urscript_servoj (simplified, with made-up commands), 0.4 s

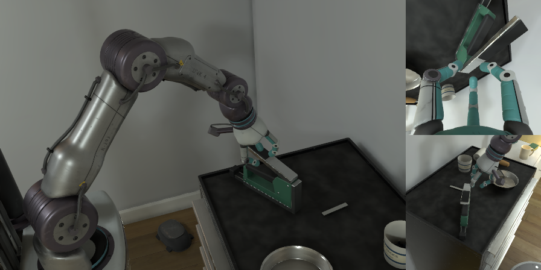R joints -22 36 98 24 -6, 497 176 165, 35 14 -93, 81 45 38, 30, tips 0 -27 124, 17 10 123, -16 9 123. Torso joints 795. Camera 214 -641 837, 15 81 -57, 96 -25 -11
servoj([-0.3803, 0.6203, 1.7140, 0.4182, -0.1123])
rq_move(191)
set_thumb([0.000, -0.027, 0.124])
set_index([0.017, 0.010, 0.123])
set_middle([-0.016, 0.009, 0.123])
set_torso([0.795])

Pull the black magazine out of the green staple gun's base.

servoj([-0.3520, 0.9436, 0.9984, 1.0655, -0.1436])
set_thumb([0.000, -0.027, 0.123])
set_index([0.018, 0.010, 0.124])
set_middle([-0.016, 0.010, 0.123])
